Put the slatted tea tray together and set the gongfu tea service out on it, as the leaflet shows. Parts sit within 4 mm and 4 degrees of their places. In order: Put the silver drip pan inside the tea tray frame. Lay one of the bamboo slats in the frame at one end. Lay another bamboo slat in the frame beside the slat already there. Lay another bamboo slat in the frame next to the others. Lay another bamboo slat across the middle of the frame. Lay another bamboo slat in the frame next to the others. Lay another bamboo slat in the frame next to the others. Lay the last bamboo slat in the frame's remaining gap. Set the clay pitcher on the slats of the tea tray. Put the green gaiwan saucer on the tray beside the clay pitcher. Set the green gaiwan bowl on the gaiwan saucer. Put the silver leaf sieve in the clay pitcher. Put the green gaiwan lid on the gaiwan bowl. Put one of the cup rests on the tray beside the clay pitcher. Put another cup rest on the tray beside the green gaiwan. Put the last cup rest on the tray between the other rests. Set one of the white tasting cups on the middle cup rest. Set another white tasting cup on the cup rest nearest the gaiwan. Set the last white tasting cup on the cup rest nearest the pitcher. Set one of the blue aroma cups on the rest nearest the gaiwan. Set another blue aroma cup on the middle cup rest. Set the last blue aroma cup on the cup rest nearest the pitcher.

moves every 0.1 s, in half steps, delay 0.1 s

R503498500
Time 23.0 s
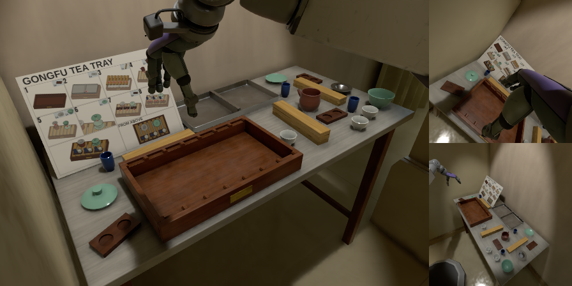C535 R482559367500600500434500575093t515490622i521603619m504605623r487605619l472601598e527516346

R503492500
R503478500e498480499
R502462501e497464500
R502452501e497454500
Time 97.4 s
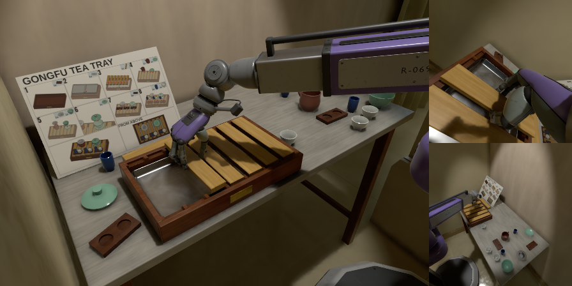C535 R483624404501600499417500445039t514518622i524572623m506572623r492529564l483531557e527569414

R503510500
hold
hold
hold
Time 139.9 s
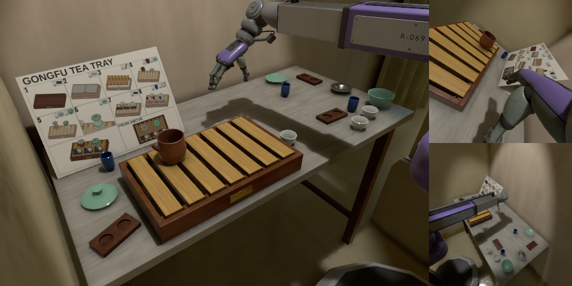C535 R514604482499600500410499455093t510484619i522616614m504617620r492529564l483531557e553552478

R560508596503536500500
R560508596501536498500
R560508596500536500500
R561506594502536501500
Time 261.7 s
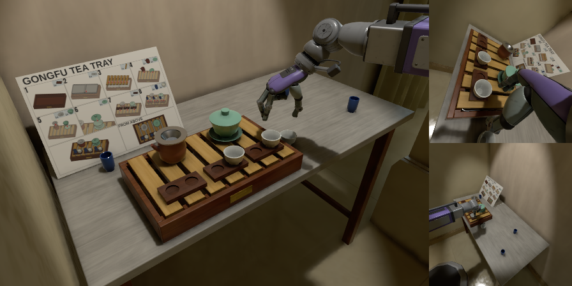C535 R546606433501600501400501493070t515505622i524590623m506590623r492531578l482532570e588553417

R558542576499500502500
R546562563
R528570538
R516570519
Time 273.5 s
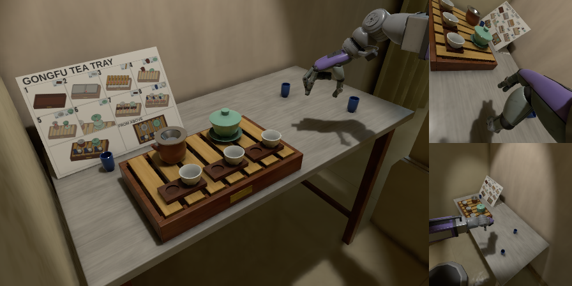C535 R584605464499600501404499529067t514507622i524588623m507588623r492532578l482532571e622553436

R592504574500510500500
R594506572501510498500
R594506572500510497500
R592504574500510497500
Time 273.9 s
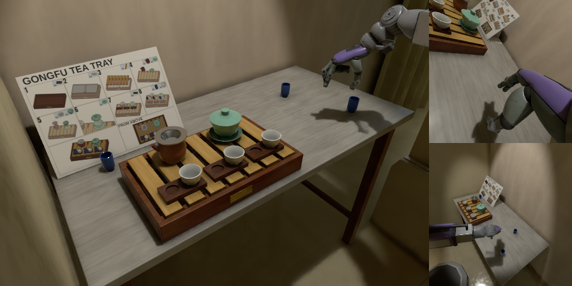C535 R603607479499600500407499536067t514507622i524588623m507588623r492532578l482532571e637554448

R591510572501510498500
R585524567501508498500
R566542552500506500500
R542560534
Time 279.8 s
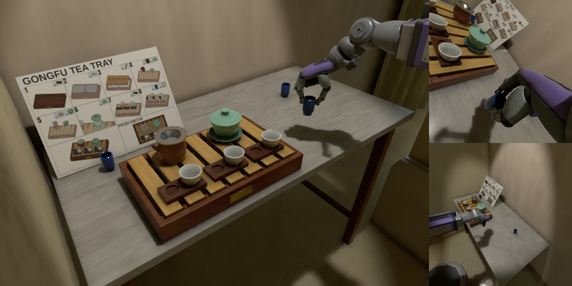C535 R568606451500600500410500545028t515524622i524566623m506567623r493528564l483531557e608553421

R415470433
R418470430
R422470425
R425468422
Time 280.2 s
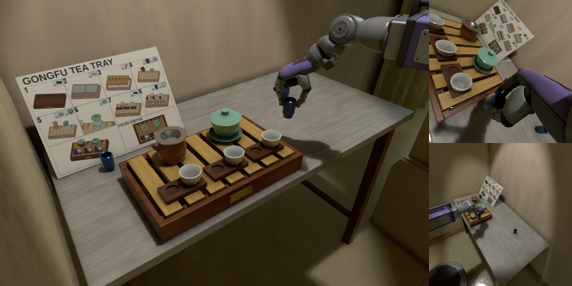C535 R550600438500600500410500545028t515524622i524566623m506567623r493528564l483531557e594549410

R427468419
R430474422497498503500t500512497m500491497r499501498
R438500431
R449532440
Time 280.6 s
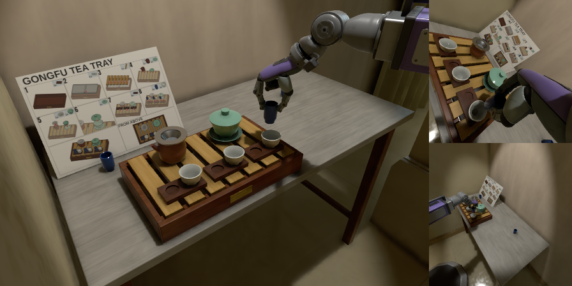C535 R534594421500600500410500544028t515523622i524566623m507567623r492528564l483531557e581544398

R470556464
R487564484
R500552497
R503534500
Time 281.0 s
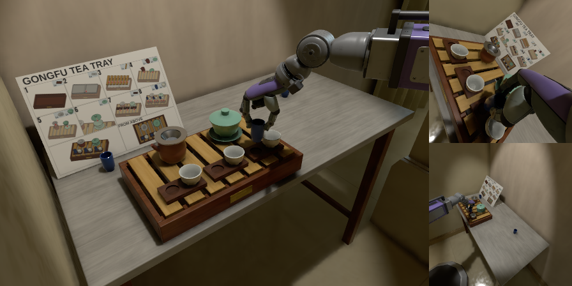C535 R526604413500600500410500544028t515523622i524566623m507567623r492529564l483531557e575552391

R503516500
Rt500508498i499497499m499493497l500500501
Rr500500499
Ri500497500
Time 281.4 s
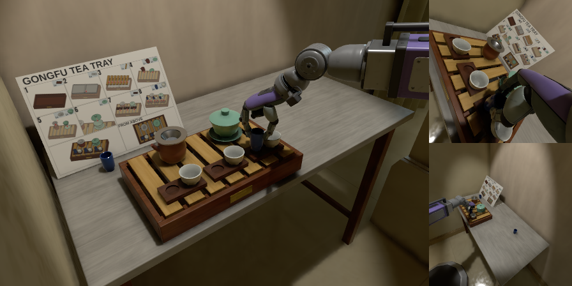C535 R526609413499600499410499544028t515523622i524566623m507567623r492529564l483531557e575556391

Rt501509498i500498500m500494498
hold
hold
hold
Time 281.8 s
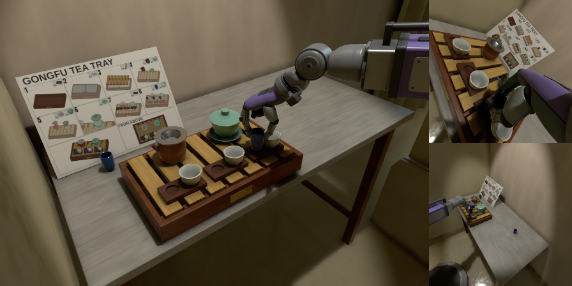C535 R526609413499600499410499544029t515523622i524566623m506567623r492529564l483531557e575556391

hold
R504498501
hold
R503498503
hold
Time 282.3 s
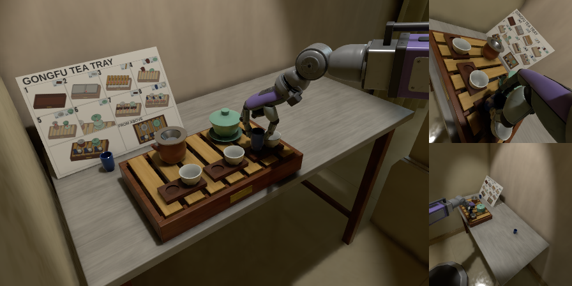C535 R526609413499600499410499544029t516523622i524566623m507567623r492529564l483531557e575556391

hold
R502504501501500498500
R500512500503500497500
R500514500
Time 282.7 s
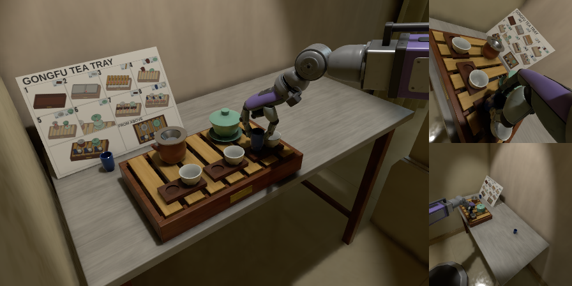C535 R526610413500600500410500544029t516523622i524566623m507567623r492529564l483531557e575556392

R500512500
R502510501
R502508501
hold
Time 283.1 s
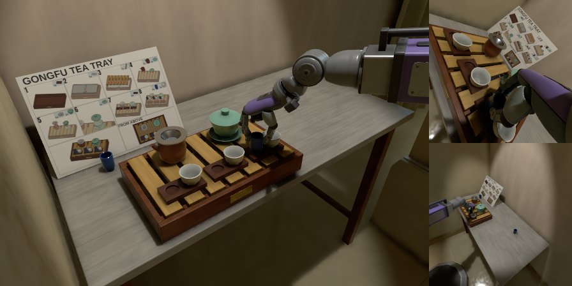C535 R526613413501600501410500544029t516523622i524566623m507567623r492529564l483531557e574558391

R503500500t499509499
hold
hold
Rt500507498m500495498
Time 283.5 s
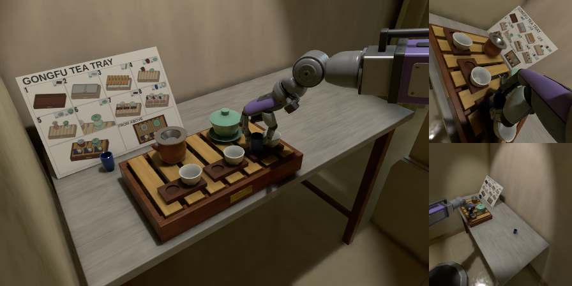C535 R526613413501600501410500544029t515523622i524566623m507567623r492529564l483531557e574559391

Rt500502499i500499500m500498499r500500499
Rt500499500i500501500m500501500r500500501l500500501
Rr499500500l499500500
Rt500499500i500501500m500501500r500500499l500500499
Rt500499500i500501500m500501500r500500499l501500500
Rt500497500i500503500m500503500l501500500
Rt500494500i500508500m500508500r500500503l501499504
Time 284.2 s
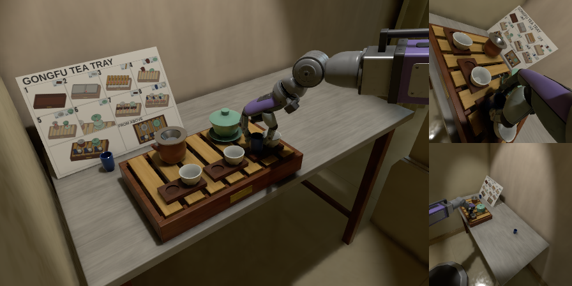C535 R526613413501600501410500544032t515521622i524568623m507569623r492529564l482531556e574559391

Rt500492500i500511500m500511500l500500508
Rt500494500i500510500m500509500r499501509l500499508
Rt500498500l500501508
hold
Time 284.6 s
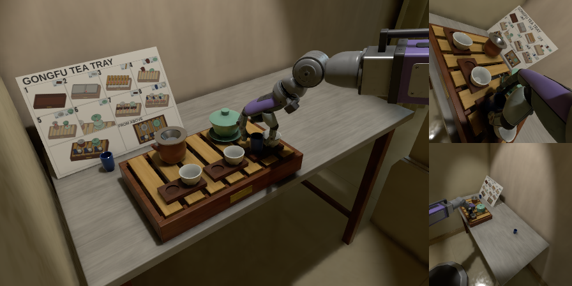C535 R526613413501600501410500544050t515514622i524578623m507579623r492529569l482531562e574559391

Rr500501503l500502504
Rr500501503l500501502
R502494501r500501503l500501502
R502476501l500501502
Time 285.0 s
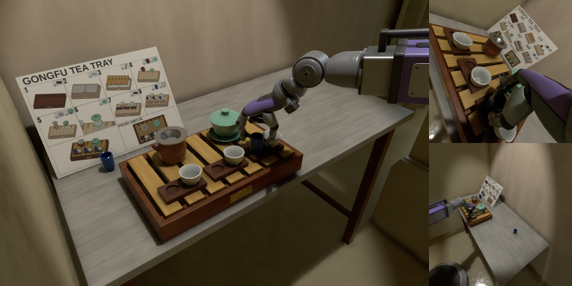C535 R526613413501600501410500544052t515514622i524581623m507581623r492531576l482532568e574559391

R503454503l500500503
R508440512502502501500l500500502
R513440527
R525464561500504500500
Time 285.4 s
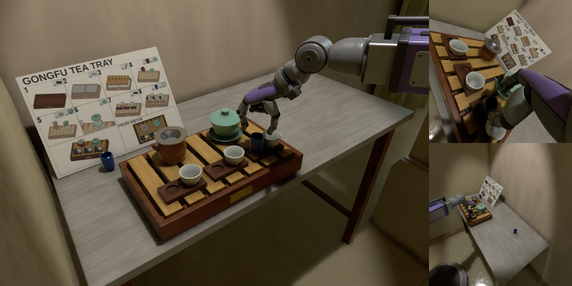C535 R527604415500600501410500544052t515514622i524581623m507581623r492531578l482532570e575553392

R535492591500506500500
R542512605500506500500
R542516607500506500500
R542516607500508500500
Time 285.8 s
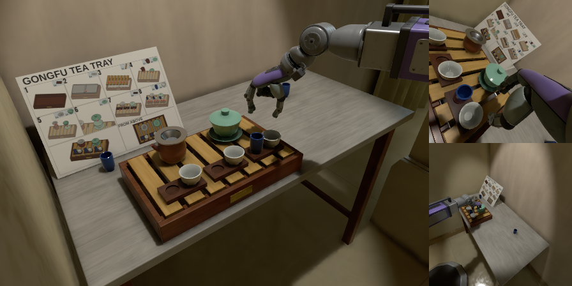C535 R533603433500600501412500547052t515514622i524581623m507581623r492531578l482532570e579550404

R542516605500508500500
R542514605500508500500
R542514605500506500500
R542516605502506501500
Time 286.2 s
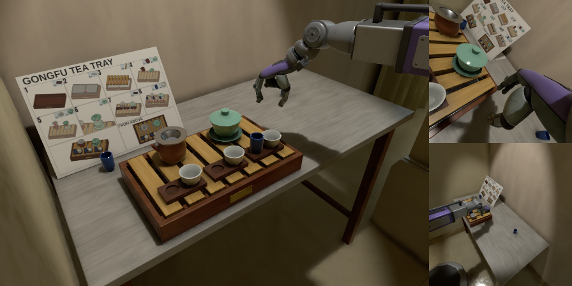C535 R542606455500600500415500552052t515514622i524581623m507581623r492531578l482532570e584553423

R542516605503508500500
R542516605501508498500
R541514603501506498500
R541514603502506501500
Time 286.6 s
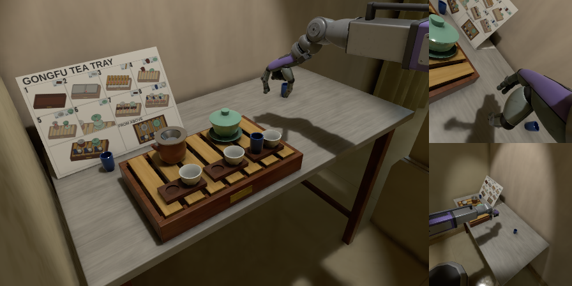C535 R550610477500600499417500556052t515514622i524581623m507581623r492531578l482532570e589556441

R541514603502508501500
R541516603500508500500
R542516605501508498500
R542514605503506500500
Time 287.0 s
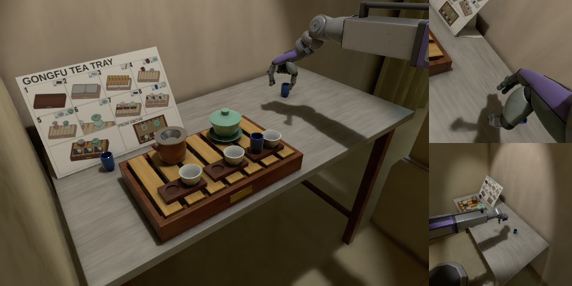C535 R558614498500600499420500560052t515514622i524581623m507581623r492531578l482532570e594560461

R541514603502506501500
R541514603500506500500
R540514598501508498500
R535514585
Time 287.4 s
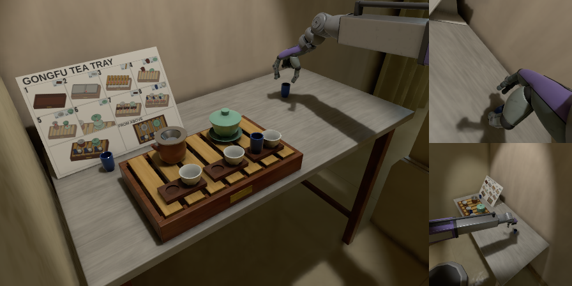C535 R567617520500600499423501563052t515514622i524581623m507581623r492531578l482532570e600563481

R528514569502504501500
R519518543502504501500
R510520519
R503512503
